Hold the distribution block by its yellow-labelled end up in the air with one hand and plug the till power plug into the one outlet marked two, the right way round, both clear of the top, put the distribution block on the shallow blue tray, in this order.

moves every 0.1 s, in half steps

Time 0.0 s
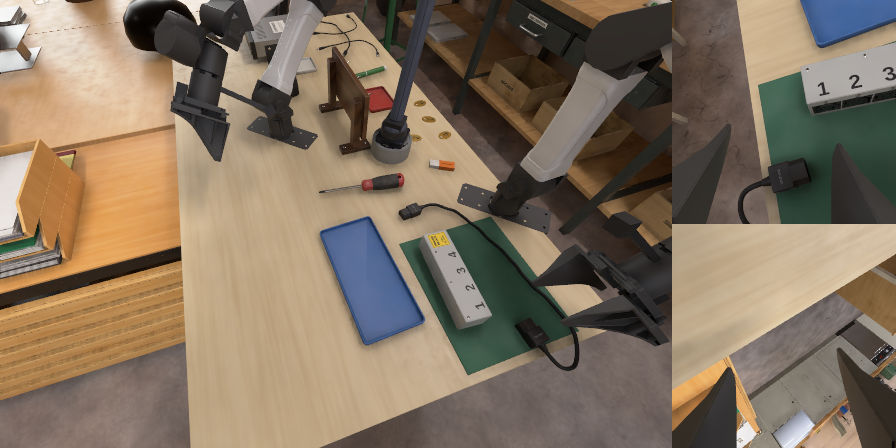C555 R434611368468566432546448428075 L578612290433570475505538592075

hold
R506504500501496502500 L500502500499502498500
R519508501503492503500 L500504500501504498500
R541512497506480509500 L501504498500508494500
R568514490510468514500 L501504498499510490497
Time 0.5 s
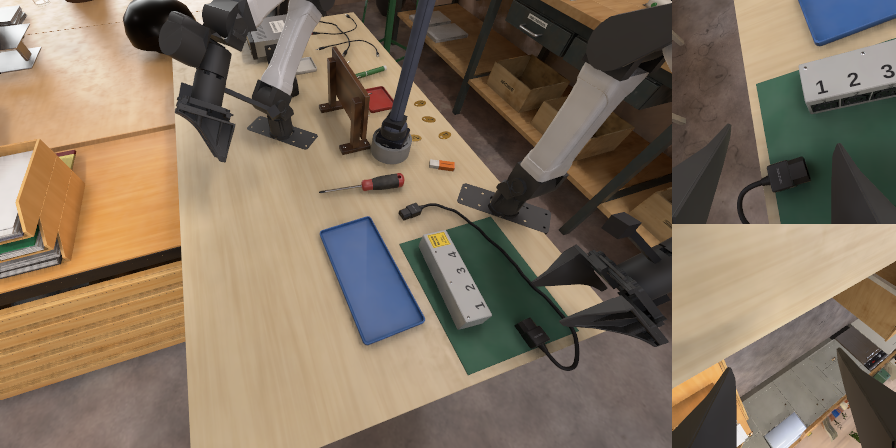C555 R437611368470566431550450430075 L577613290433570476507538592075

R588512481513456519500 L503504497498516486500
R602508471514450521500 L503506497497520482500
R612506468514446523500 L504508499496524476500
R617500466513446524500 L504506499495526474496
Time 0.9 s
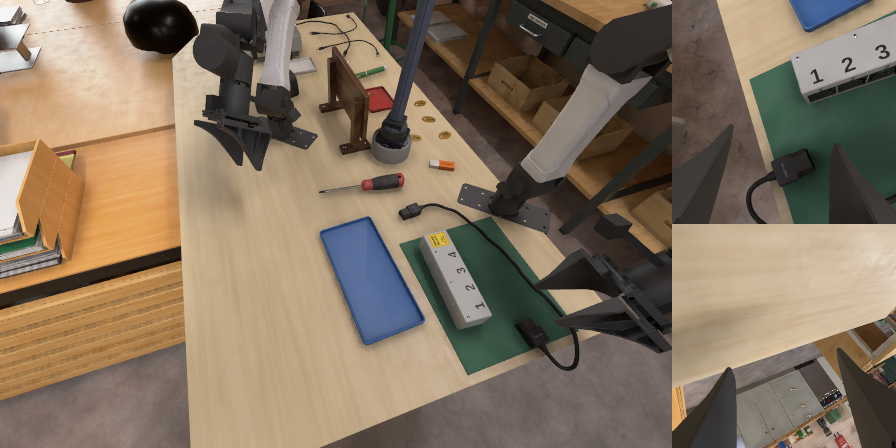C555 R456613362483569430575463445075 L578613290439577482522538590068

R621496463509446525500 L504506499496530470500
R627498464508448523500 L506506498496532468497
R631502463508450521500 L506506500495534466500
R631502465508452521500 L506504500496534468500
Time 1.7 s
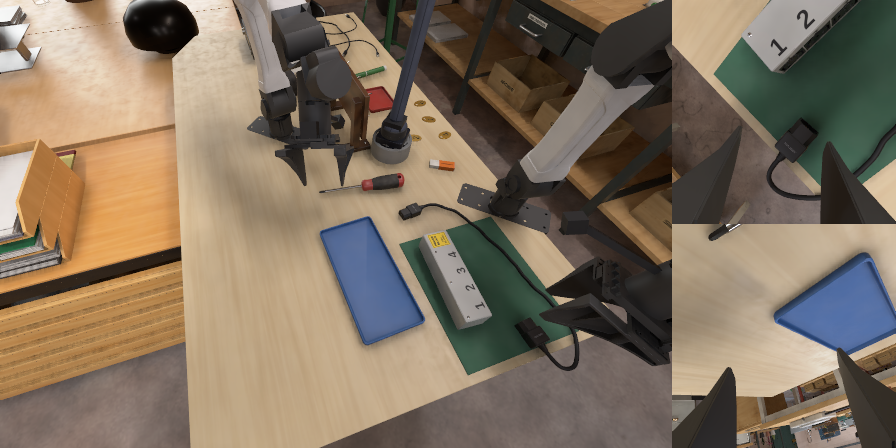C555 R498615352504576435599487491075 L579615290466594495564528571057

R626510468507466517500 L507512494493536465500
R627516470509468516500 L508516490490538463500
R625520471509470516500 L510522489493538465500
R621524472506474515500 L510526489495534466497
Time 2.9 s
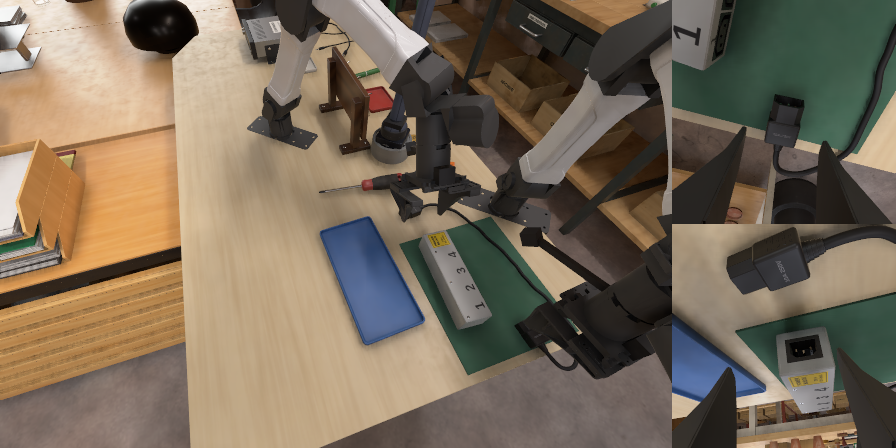C555 R547624339513582444597501524075 L583625288502600494593500537054

L501510502
hold
R504504499
R506504490499498502500 L506512492
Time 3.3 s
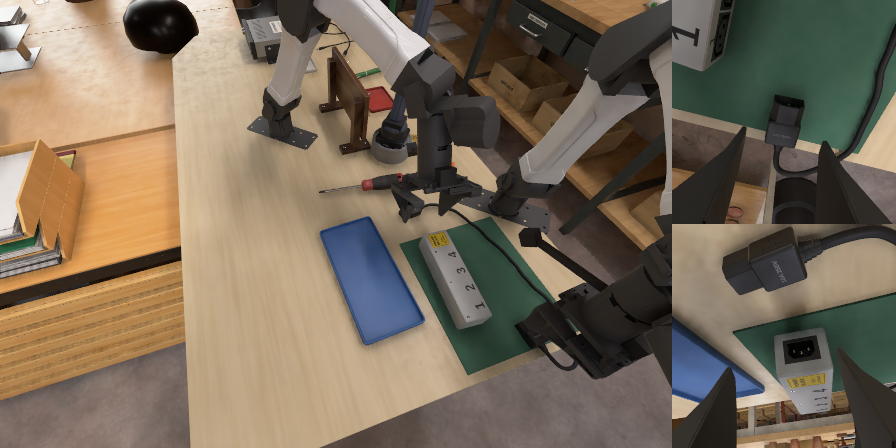C555 R547624339513582444597501524075 L582625288503600494593500537054

R510504477496500499500 L513520478499500496500
R519508462493500496500 L516536473500500494500
R530514449490498494500 L517552473502500491500
R531522440492498494500 L517560479
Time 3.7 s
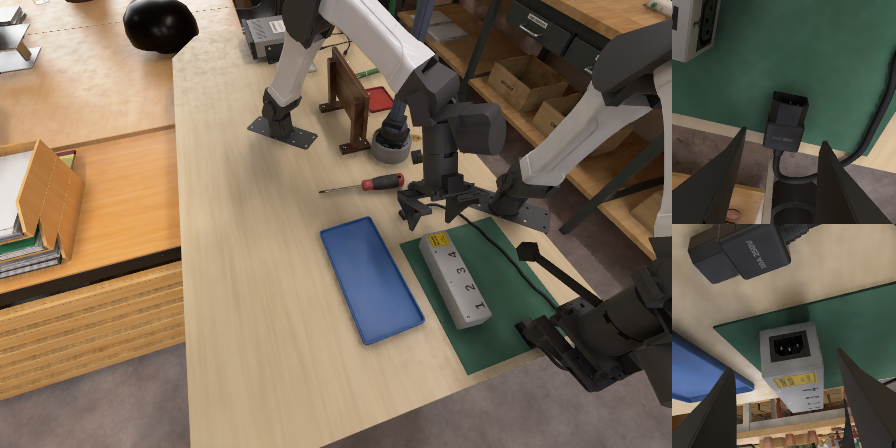C555 R550625333516579441597499525075 L584631284506600495593497536054

R527528437 L513562488
R522532442 L512554497
R519534447 L509542502503500497500
R515530457 L507528504
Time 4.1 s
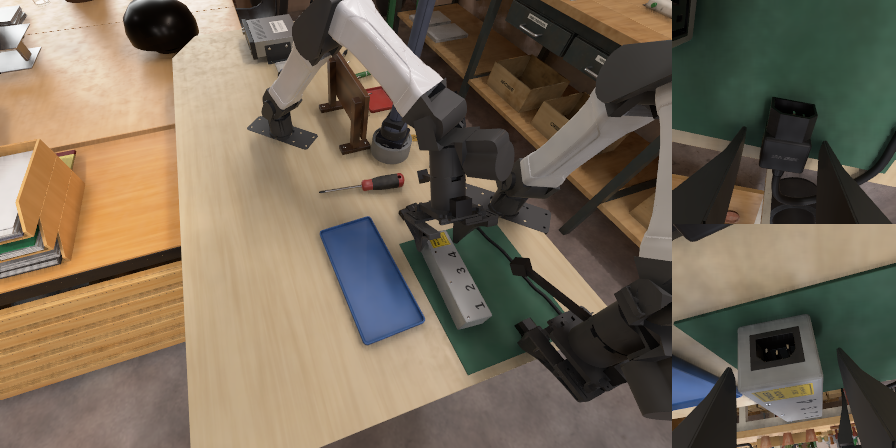C555 R553630325516578440597499525075 L585639283506600494593496537054

R510522468499498498460 L505516505503500497460
R507516480500498500460 L507514504503500497460
R505510486500498500460 L507514504503500497460
R504506491499500498460 L508514506503500497469
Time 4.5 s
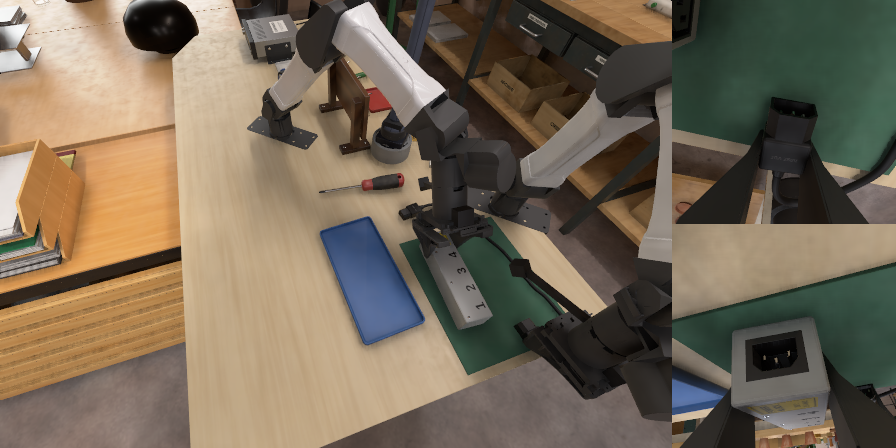C555 R554632323516579440597499525050 L585639283506600494593497537029

R504506493499500498490
R504508493499500498490
R504508491499500498490
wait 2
R501460473490506492500 L491492498500498500500
R494420456478514487500 L473470491495496505500
R476396442472524489500 L450448482492490510500
R458378435468532490500 L426430472489484513500
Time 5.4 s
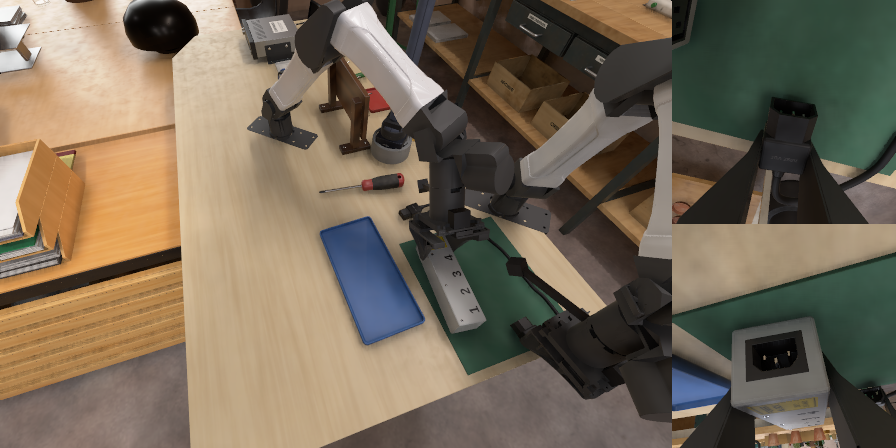C555 R550631320511578438598502519050 L580635282503600494592499540029

R446364430466536490500 L411424470488482516500
R444358422462540490500 L408428473488480518500
R440368415460542490500 L402442475493478519500
R432388415461542494500 L396452474493476519500
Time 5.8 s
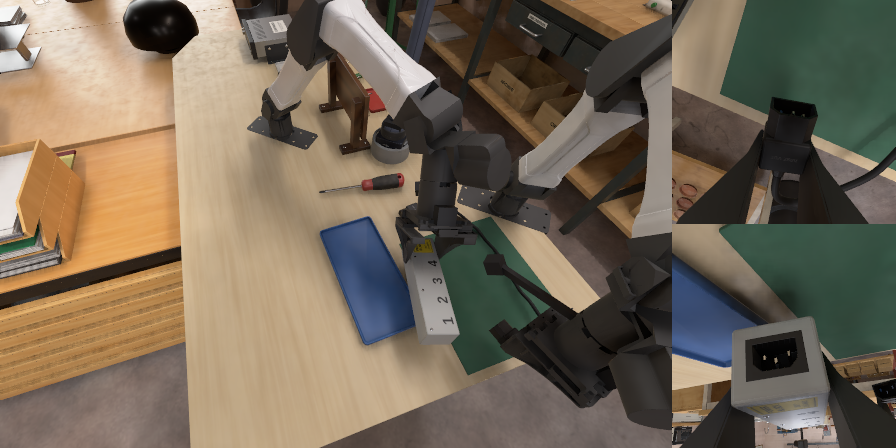C555 R539622312495572430600506499050 L565625278495599489586510551029

R424408419464542497500 L390458469491476519500
R423418423465542499500 L388466468491478519500
R429422422463542500500 L388470468493478520500
R431428421463542502500 L385470467491476521500
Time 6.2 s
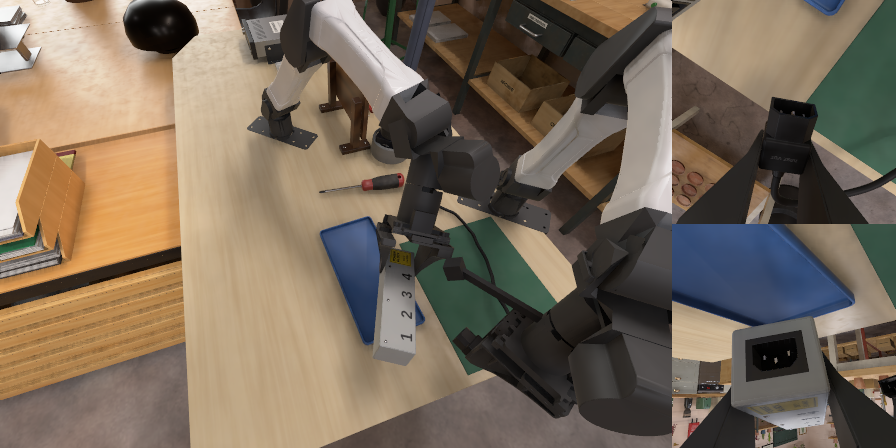C555 R526616303477564426597509478050 L547620272487598482577521561029

R434440423463544502500 L382468463491476521500
R435452426466544505500 L378466462489474522500
R439458434469544506500 L382466461489476520500
R447454442471540506500 L391468465490478517500
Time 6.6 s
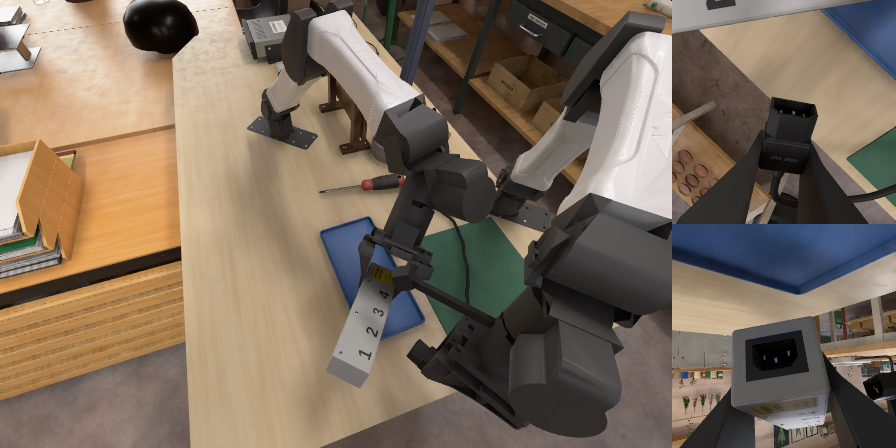C555 R516615294459555427590510457050 L529614267480595475564532570029

R455448448470538504500 L398470465490478517500
R463442454470534504500 L402472466490480517500
R469442461470530504500 L420476474493484514500
R475446467474524505500 L441482481494488510500
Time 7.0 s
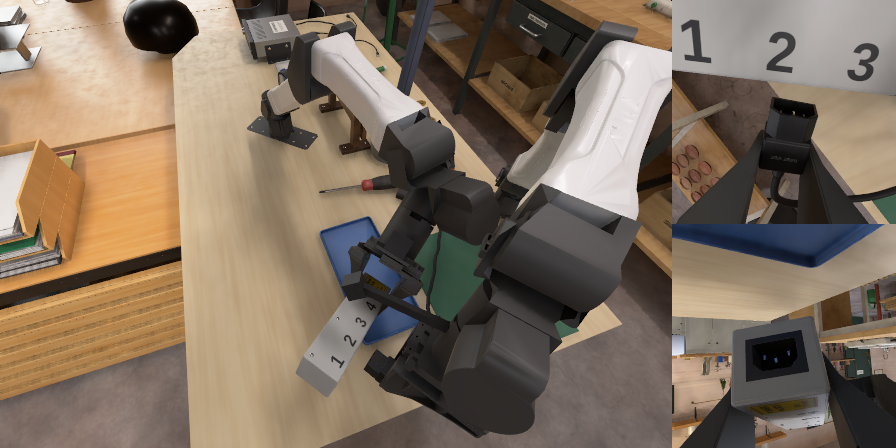C555 R512613290448549430583508445050 L516611263476592470555539574029

R479452475 L463488487
hold
hold
hold
L492498494
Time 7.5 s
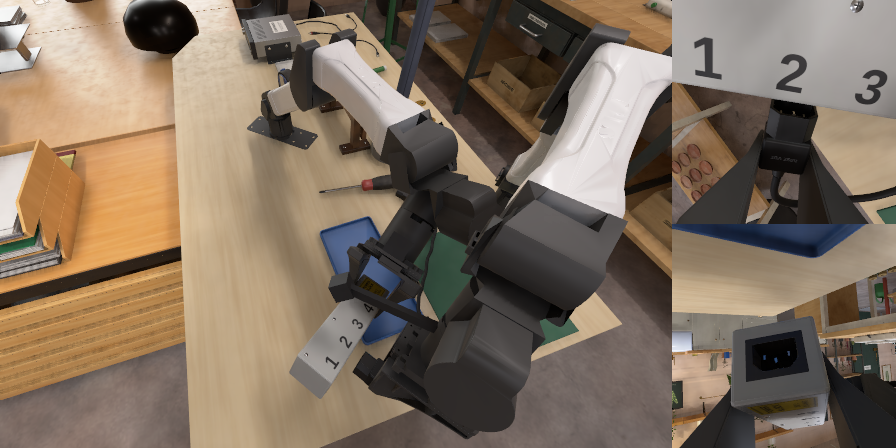C555 R511612289445548431581508442050 L512610263475591468552540575029

L490498494500496500500
L486496495
L482494494498496501500
L484494496
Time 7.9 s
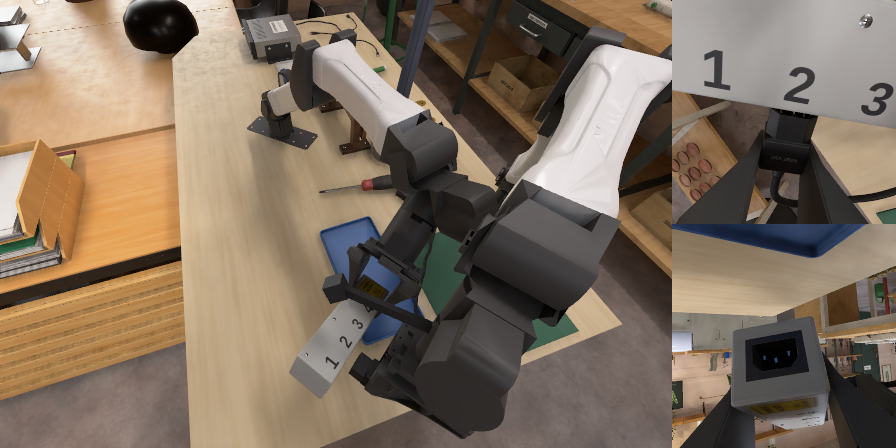C555 R511612289445548431581508442050 L511609262476591468551540576029

L489496497
hold
hold
L489492497499500502500
L484486496497500505500
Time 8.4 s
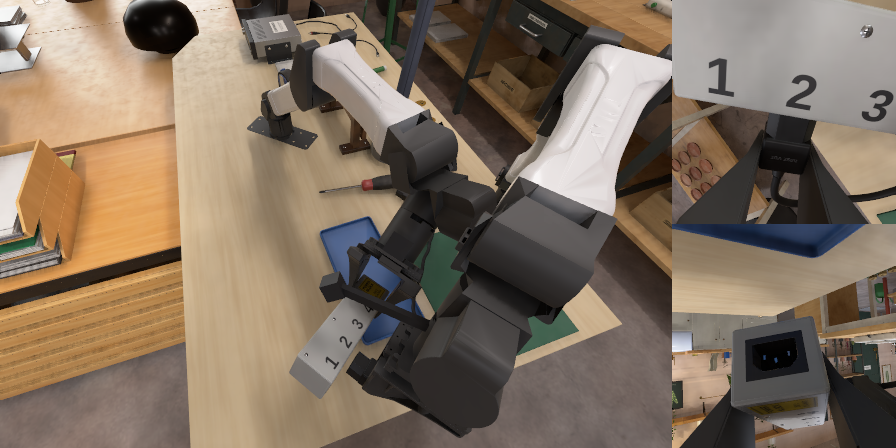C555 R511612289445548431581508442050 L510609263476591467551541576029

L484486494498500507500
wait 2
L488494495
L488494495
hold
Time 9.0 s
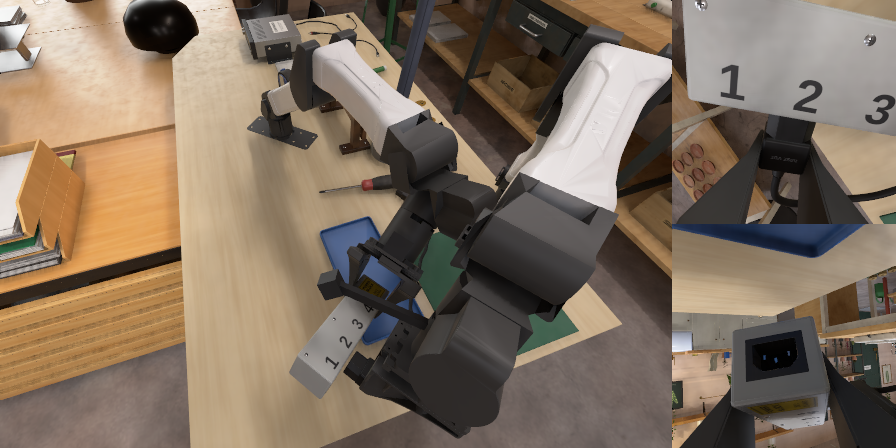C555 R511612289445548431581508442050 L509608262474591467551542575029

hold
L491496496496500501500
L491500498495502495500
L490500501492502494500
L488500503495504495500
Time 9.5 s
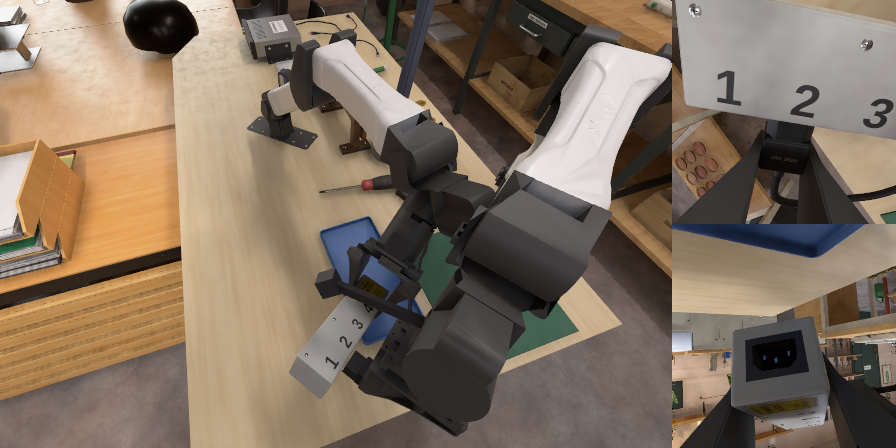C555 R511612289445548431581508442050 L509608263476591465552542574029

R502460483481504497500 L477496514499506502500
R526458483481498491500 L460490527503510510500
R532458481480496489500 L455488533505512511500
L459490532
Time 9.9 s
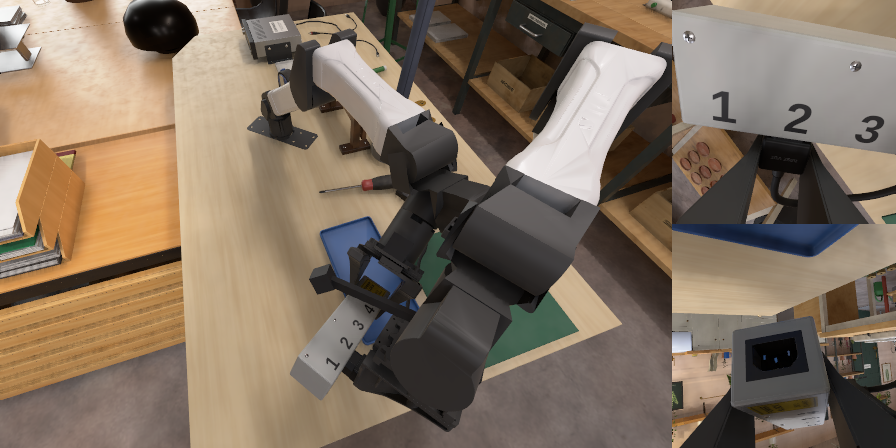C555 R512612289446547430581507442050 L507608264476591465553542573029

R527458484
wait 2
R554468484479496485500 L453486542507518517500
R593480483476492480500 L440482562512528528500
R636488482474484472500 L415476593517538539500
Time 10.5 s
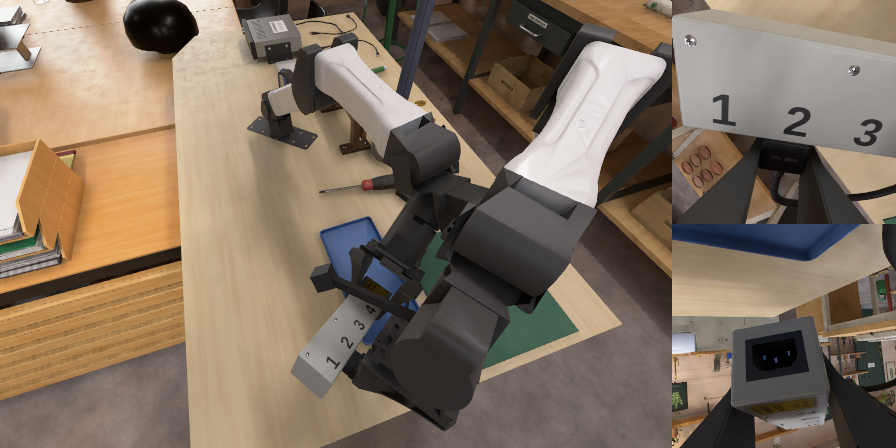C555 R514613289446547430580506441050 L507609265474590466555543572029

R679488481473472460500 L388466630523546546500
R715480482472458450500 L360446666528554550500
R747472487471446439500 L331422703534564557500
R758468491472440435500 L316412723538570558500
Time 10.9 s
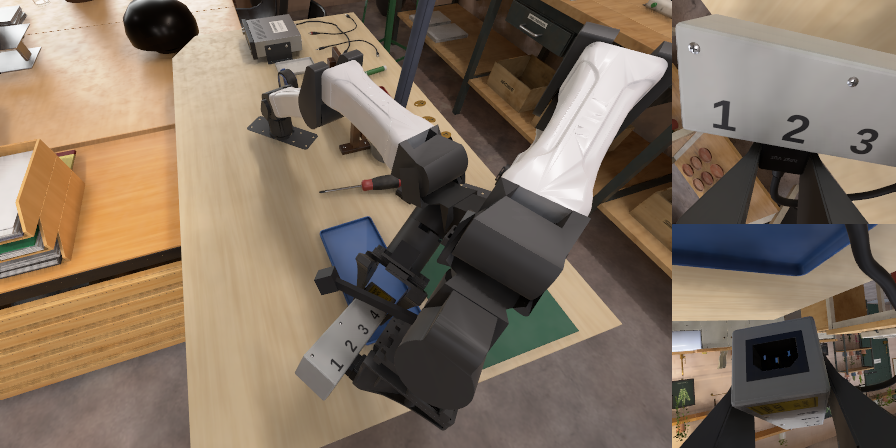C555 R517615288445546430580504440050 L506611266471589466554545571029

R759468493 L310410733538572558500
L316410734544576563500
L329414726552582571500
R761466486 L338412722558584578500
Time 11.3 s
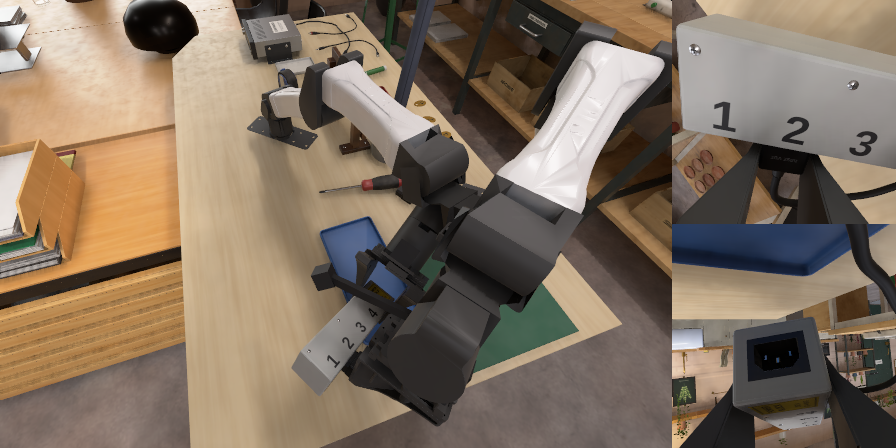C555 R516615289444546431580506440050 L504611267471589466555545570029

L340406723562586583500
L337404724555578574500
L329402728543570561500
L323404728537564554500
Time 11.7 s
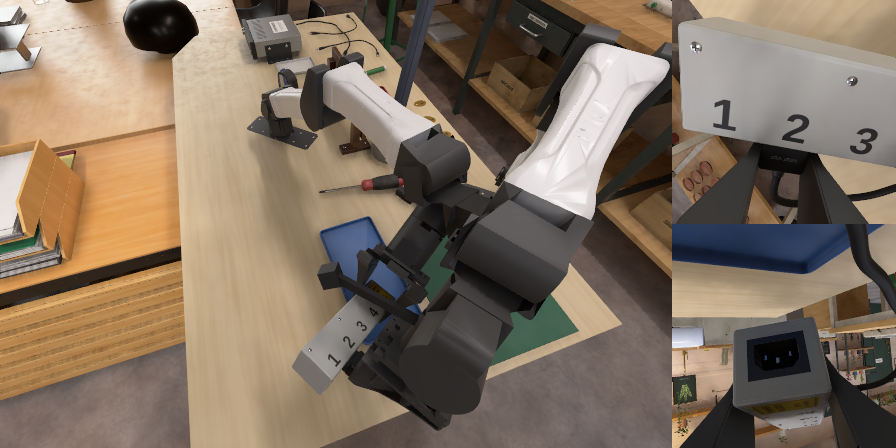C555 R516615289444545431579506440050 L504610267467589469556545570029

L321408726534562551500
L326410723541570559500
L334412721555578572500
L339410719561584579500
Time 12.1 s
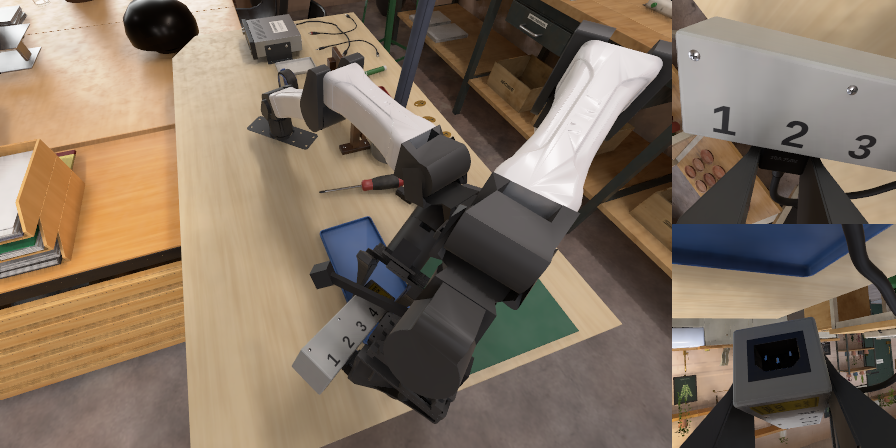C555 R517615289444545431579506439050 L504611268470590467556544570029

L341404719562584583500
L341396717556578578500
L332390721545572569500
L330386722542570565500
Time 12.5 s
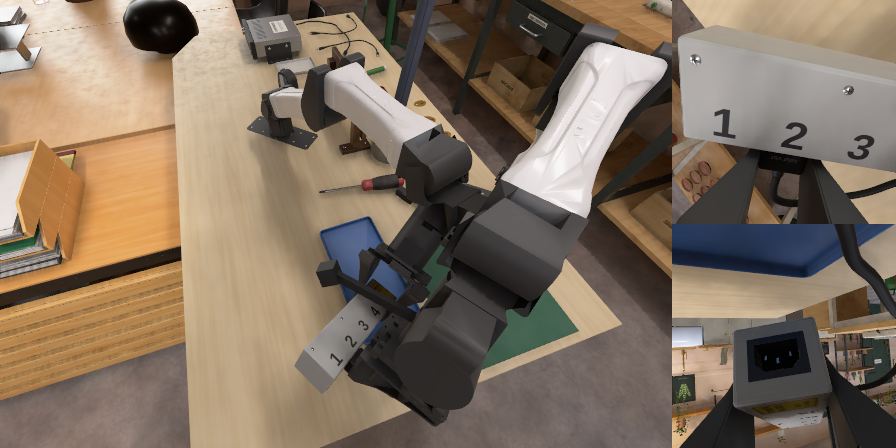C555 R517615289444545431580507440050 L504611268467589470557544569029

hold
R726468479473446437500 L342396700537564560500
R684472477473458447500 L363410667531554552500
R641472477476470459500 L384424633522542544500
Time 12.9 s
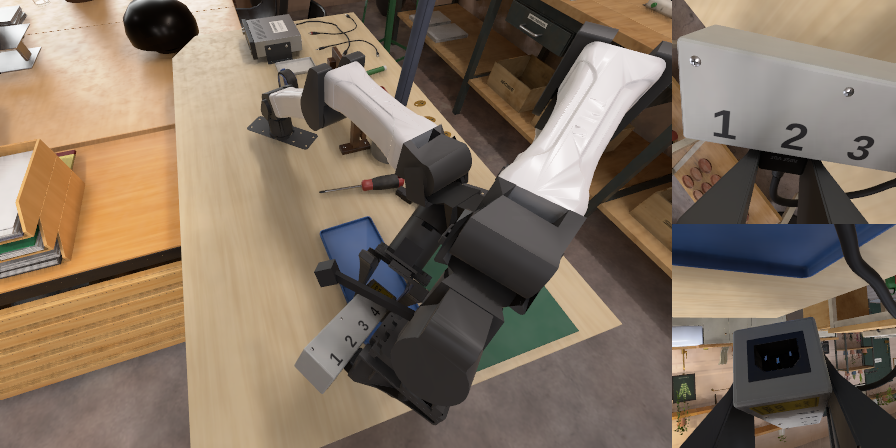C555 R516616289443545431579507439050 L504611268469590469557544569029

R600470477478482471500 L409436599516530535500
R556464479478492481500 L437450565509520525500
R516458481480500493500 L465464530504508515500
R491454482482506501500 L494472500497498505500
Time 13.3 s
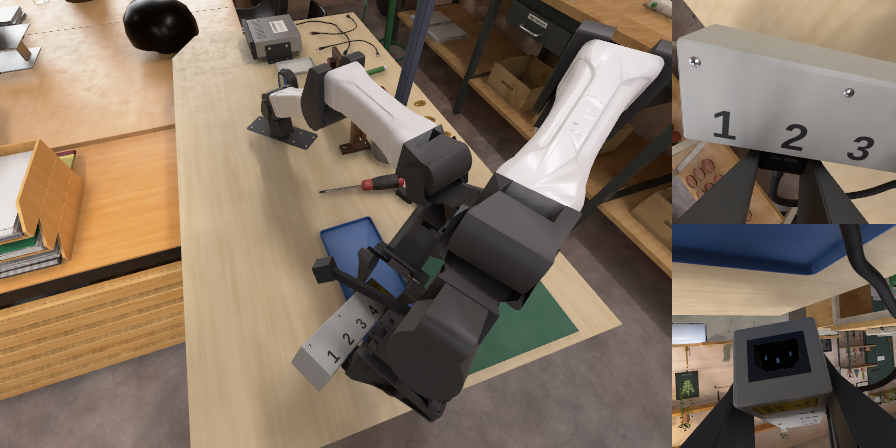C555 R514615290440543432577508437050 L505610267470589467557545569029

R475450484483508505500 L520478476491488498500
R479450485 L522480473491488496500
R496454485482504501500 L507478488494492502500
R501454487484502500500 L496476499498496507500
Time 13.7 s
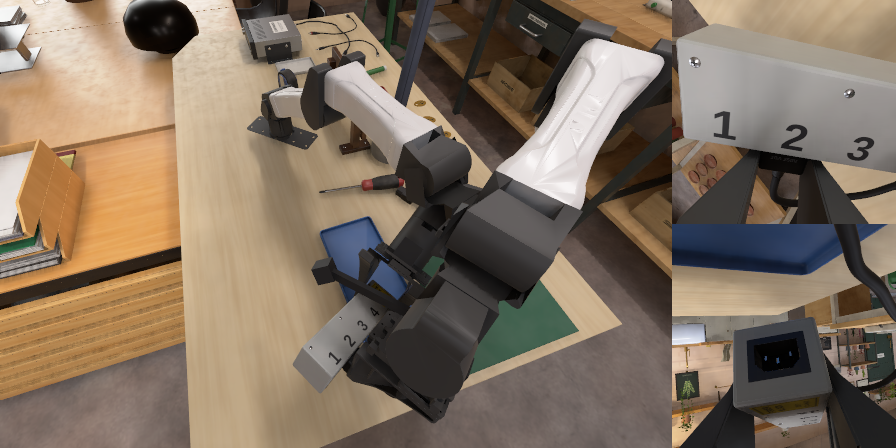C555 R514615289441543432577507437050 L506610266472589465557545569029

hold
hold
hold
L496476499498498507521
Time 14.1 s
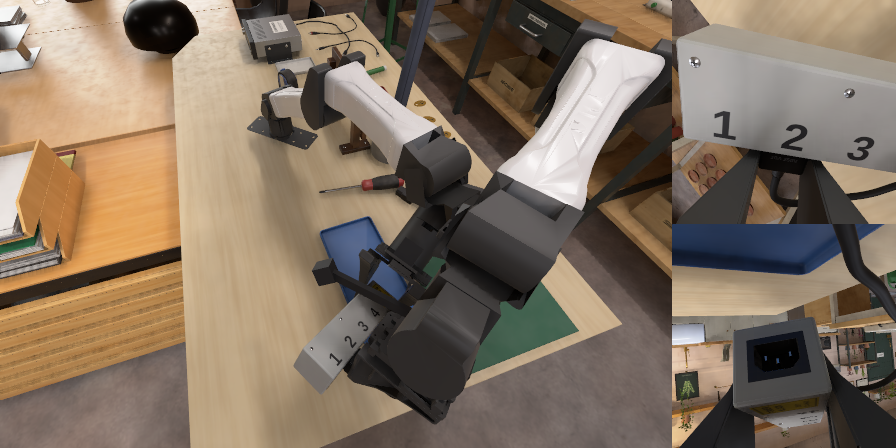C555 R514615289441543432577506437050 L506610266472589465556545569030

hold
L494476502
hold
L498480499499498504500
